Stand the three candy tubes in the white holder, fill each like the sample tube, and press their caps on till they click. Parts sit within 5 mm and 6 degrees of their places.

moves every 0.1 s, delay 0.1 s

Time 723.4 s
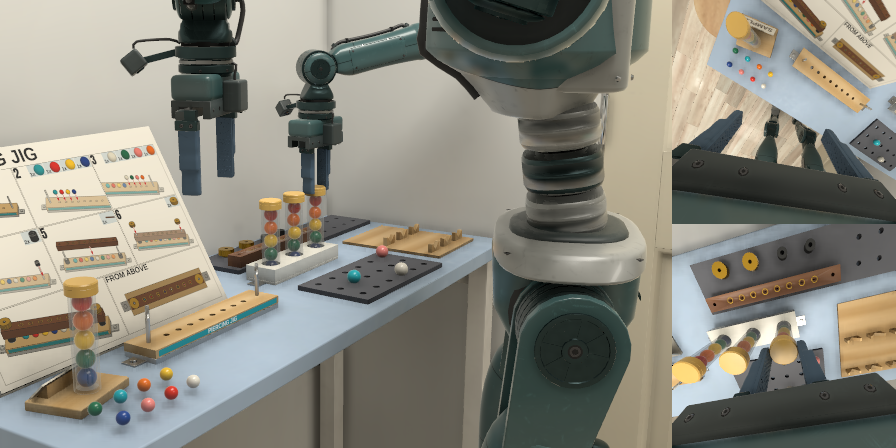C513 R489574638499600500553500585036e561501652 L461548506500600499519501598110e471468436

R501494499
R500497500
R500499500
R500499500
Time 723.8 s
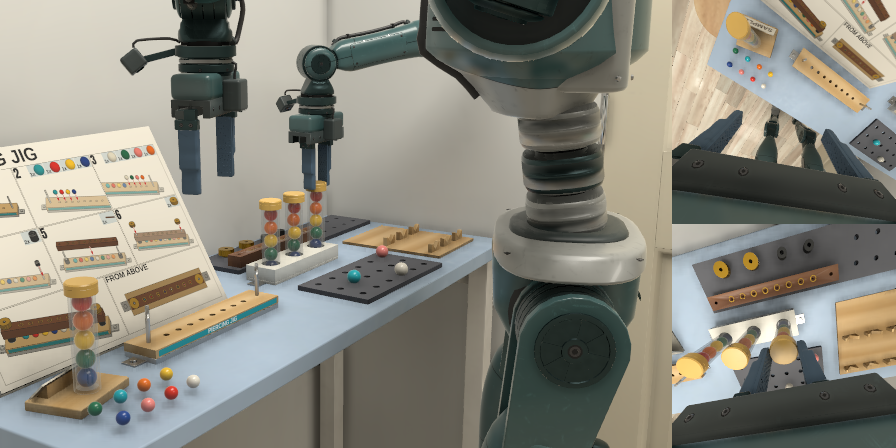C513 R489572638500600500552500585036e562500652 L461547506500600499520501598110e471468436

hold
hold
hold
R500504500
R500507500
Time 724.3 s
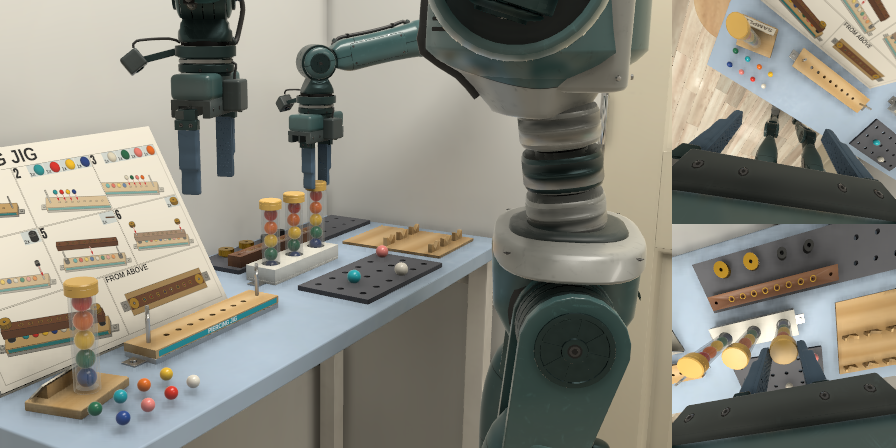C513 R489571638500600500552500585036e562500652 L461547506500600499519501598110e471468436

R500507500
R500504500500500500514
hold
hold
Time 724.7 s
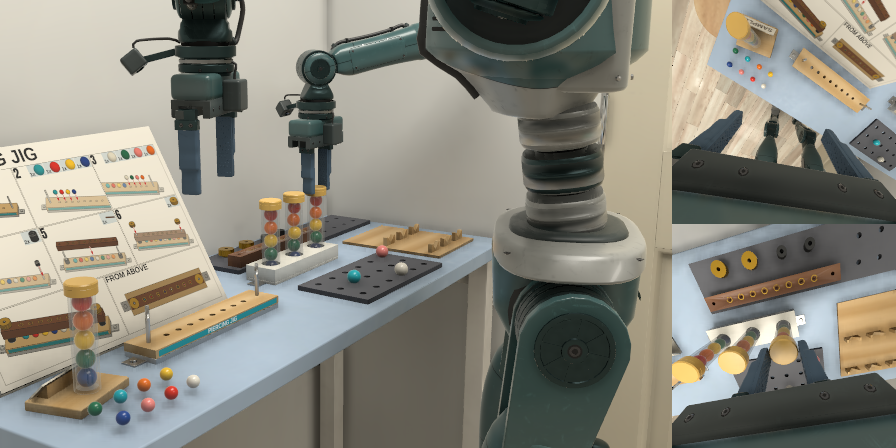C513 R489574638500600500553500585043e561501652 L461547506500600499519501598110e471468436

hold
R500499500
R500493500
R500484500
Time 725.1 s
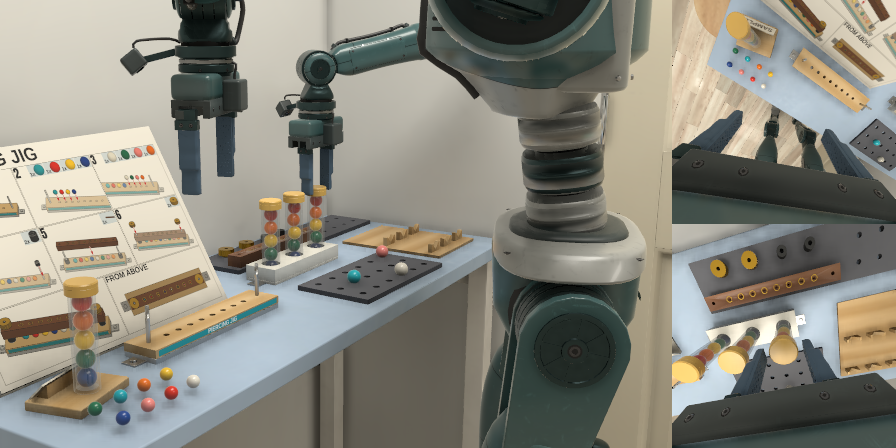C513 R489574638500600500552500585050e561501652 L461547506500600499519501598110e471468436

R502474499
R506467496
R518469488
R530476481
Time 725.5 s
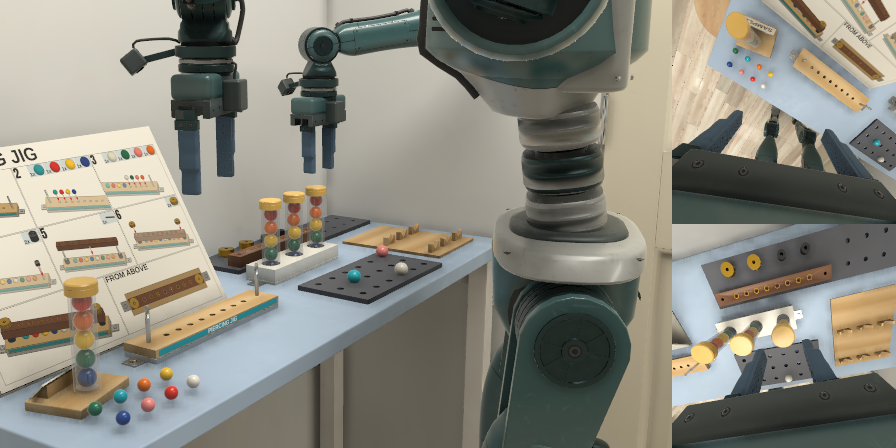C513 R491562637500600500553500585050e563497653 L461547506500600499519501598110e471468436

R536486478
R534493479
R526497483
R518498488
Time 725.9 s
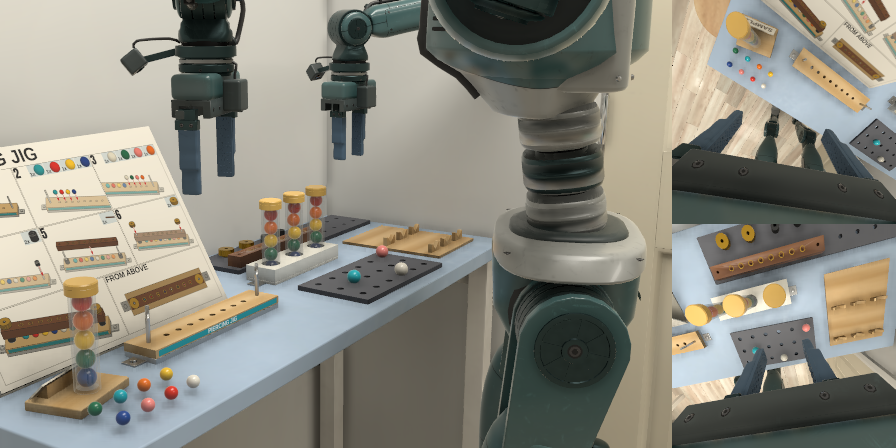C513 R505557629500600501552500585050e574487653 L461547506500600499519501598110e471468436

R509499494
hold
hold
R500500500
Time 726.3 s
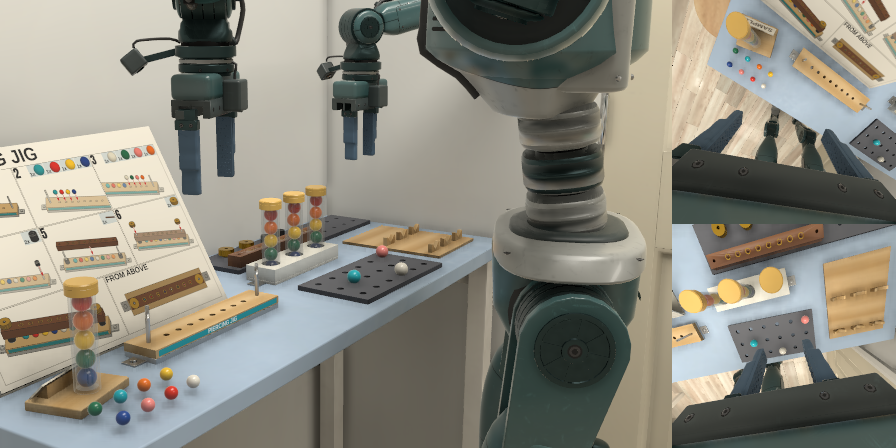C513 R509556626500600500552500585050e577484652 L461547506500600499519501598110e471468436

hold
hold
hold
hold
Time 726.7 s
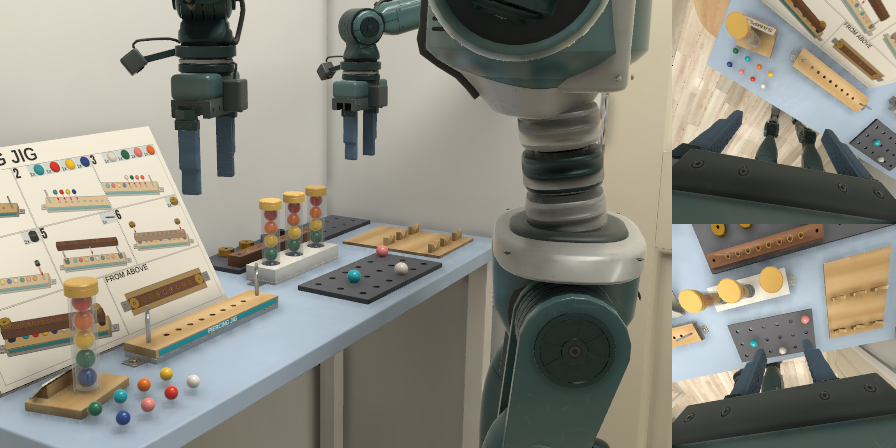C513 R509556626500600500552500585050e577484652 L461547506500600499519501598110e471468436

hold
hold
hold
hold
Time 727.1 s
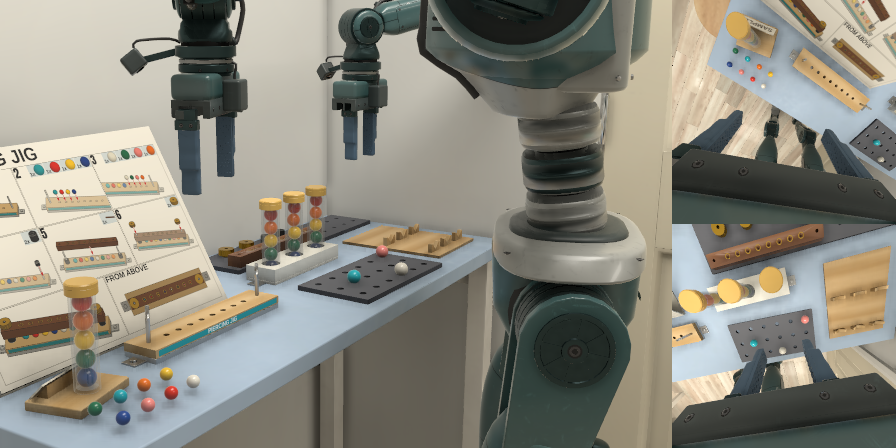C513 R509556626500600500552500585050e577484652 L461547506500600499519501598110e471468436

done
